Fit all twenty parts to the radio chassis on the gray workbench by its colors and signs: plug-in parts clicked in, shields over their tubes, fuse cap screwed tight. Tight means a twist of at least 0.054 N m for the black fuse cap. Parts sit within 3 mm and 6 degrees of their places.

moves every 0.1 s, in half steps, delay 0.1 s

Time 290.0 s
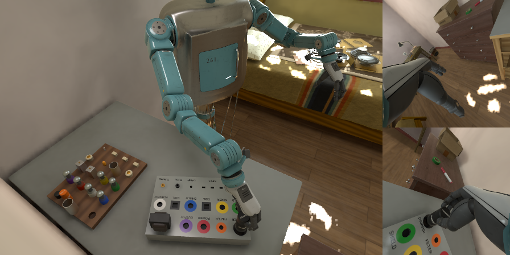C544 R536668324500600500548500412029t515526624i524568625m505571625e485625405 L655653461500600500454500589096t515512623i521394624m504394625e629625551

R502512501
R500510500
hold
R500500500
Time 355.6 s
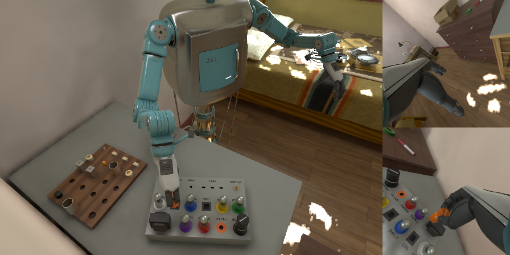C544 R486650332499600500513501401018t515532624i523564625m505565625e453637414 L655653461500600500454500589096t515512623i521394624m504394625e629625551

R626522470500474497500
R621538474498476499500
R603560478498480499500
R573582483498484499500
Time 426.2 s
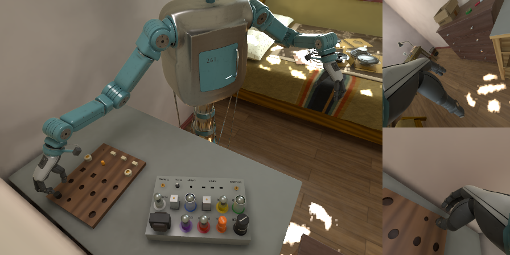C544 R369677360501600501433501426033t515523624i524571626m506571625e417636443 L655653461500600500454500589096t515512623i521394624m504394625e629625551

R465546506500510503500
R489530502
R500516500
hold
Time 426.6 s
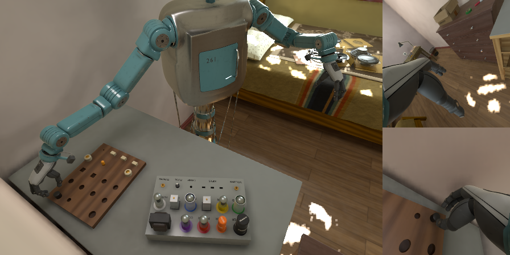C544 R362685362500600501428501431033t515523624i524571626m506571625e417635441 L655654461500600500454500589096t515512623i521394624m504394625e629625551

hold
hold
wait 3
R499526502500502500500
R497548500
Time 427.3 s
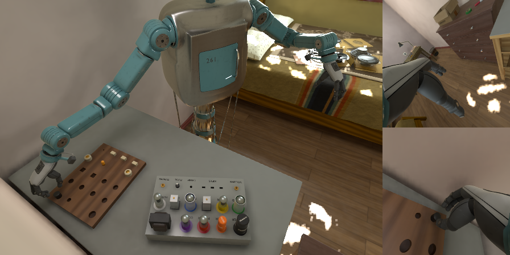C544 R362686362500600501428501430033t515523624i524571626m506571625e417635441 L655653461500600500454500589096t515512623i521394624m504394625e629625551

R497548500
R500532500
R502516501497500500500
hold
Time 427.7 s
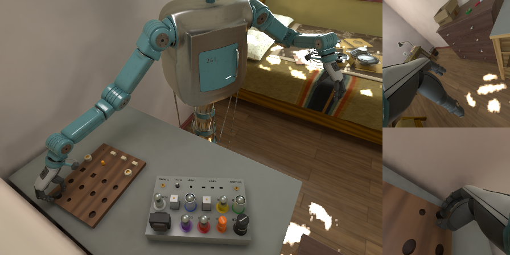C544 R362695362500600501428501431033t515523624i524571626m506571625e419636439 L655653461500600500454500589096t515512623i521394624m504394625e629625551

R498500499500500500500
R498500499
hold
Rt500505500i500495500m500495500
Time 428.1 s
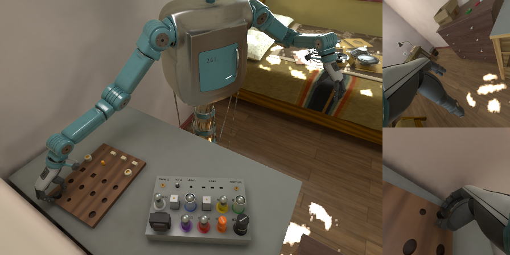C544 R362695362500600500428500431033t515523624i524571626m506571625e419636439 L655653461500600500454500589096t515512623i521394624m504394625e629625551

hold
Rt500505500i500494500m500495500
Rt500505500i500495500m500495500
Rt501508498i500495499m500496499
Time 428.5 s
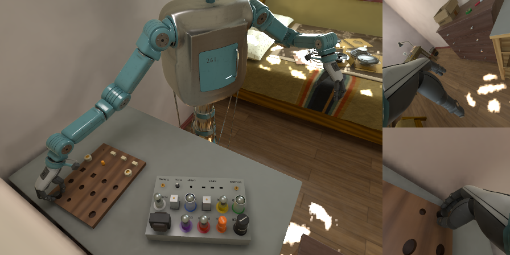C544 R362695362500600500428500431023t515528624i524566626m506566625e419636439 L655653461500600500454500589096t515512623i521394624m504394625e629625551

Rt500501500i500498500m500498500
Rt500506498i499496499m500497499
Rt501514496i499492498m500493497
Rt502520493i498490497m499490496
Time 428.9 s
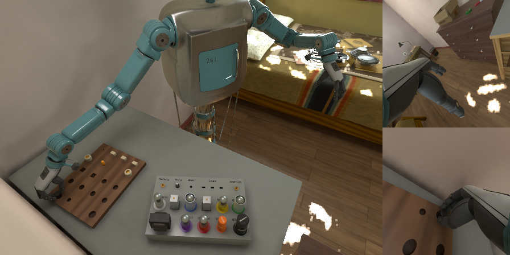C544 R362695362500600500428500431019t515530624i524563626m506564625e419636439 L655653461500600500454500589096t515512623i521394624m504394625e629625551

Rt502518494i499491497m499492496
R503488500500498500500t501516495m500492497
R508468499500496500500t501515495
R529452495500484500500t501514496m500493498
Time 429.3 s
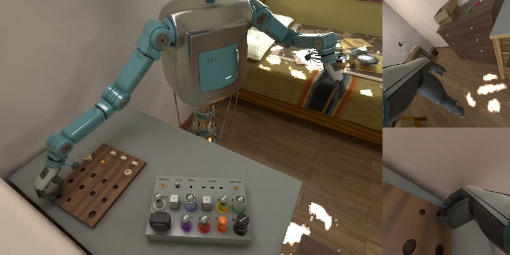C544 R362693362500600500428500430016t515531624i524563625m506563625e419636439 L655653461500600500454500589096t515512623i521394624m504394625e629625551

R558446486500464500500i499493498
R583452483500448500500t501513496m499494498
R595464482500442500500t501512497m500494498
R596476483501440498500t501511497i498494498m500495498
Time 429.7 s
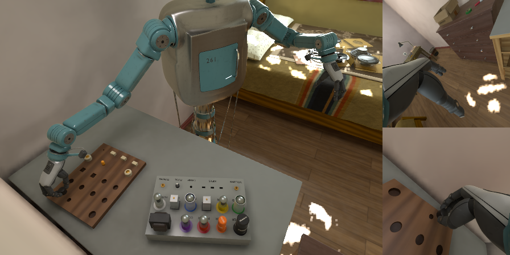C544 R375683359499600500450500413017t515531624i524563625m506563625e418638445 L655654461500600500454500589096t515512623i521394624m504394625e629625551

R598482484501440498500t500510497
R598484487501440498500i499495498
R597488488500440497500t500510498i499495499
R597488491500440497500t501510497
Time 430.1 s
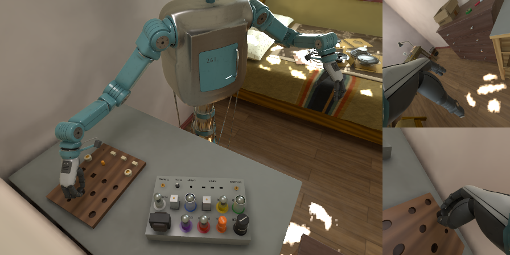C544 R396679356499600500491500400017t515531624i524563625m506563625e417638448 L655653461500600500454500589096t515512623i521394624m504394625e629625551

R596488493501440498500t501512497i499494499
R596488496500438500500t501511497
R595488497500438500500t501509497i499495498m500496498
R596486500501440498500t501508498m500496499
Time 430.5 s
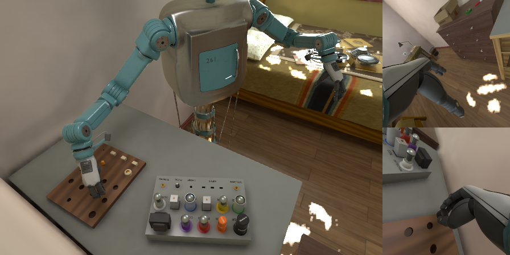C544 R416676355499600500534500406017t515531624i524563626m506563625e416636447 L655653461500600500454500589096t515512623i521394624m504394625e629625551

R596486503500440497500t501507498i499496499m500497499
R596488506500440497500t501509498i500495499m500496499
R595488507501440498500t501512497i499494498m500495498
R595486507501442498500
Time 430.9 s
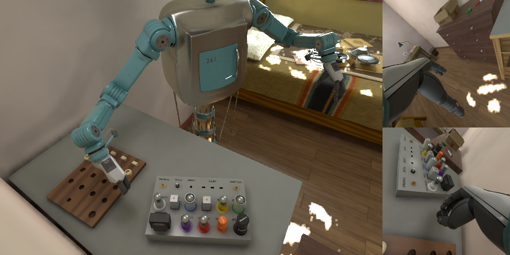C544 R436674356500600500571500429018t515530624i524563625m506563625e416635442 L655653461500600500454500589096t515512623i521394624m504394625e629625551

R596486510500442500500t500511497i499494498e520496457
R595488514500440500500t500510497e526498457
R595490517501440498500
R595494517501442498500
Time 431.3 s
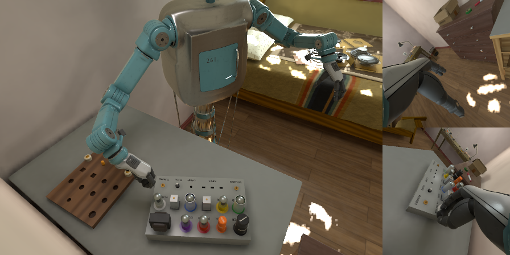C544 R459671359499600500596501471017t515531624i524563625m506563625e421633431 L655653461500600500454500589096t515512623i521394624m504394625e629625551

R594500519501442498500
R590512521501444498500
R583528520500448500500
R559538515500462500500
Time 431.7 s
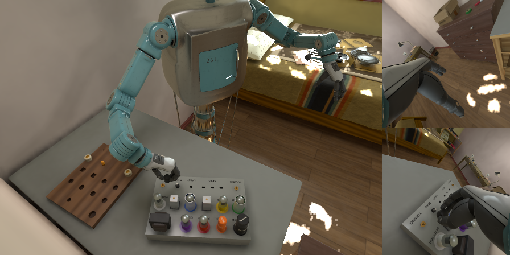C544 R475672363500600501600500507017t515531624i524563625m506563625e428633424 L655654461500600500454500589096t515512623i521394624m504394625e629625551

R530538507
R508528503500496497500
R500514500
R500506500500500500500
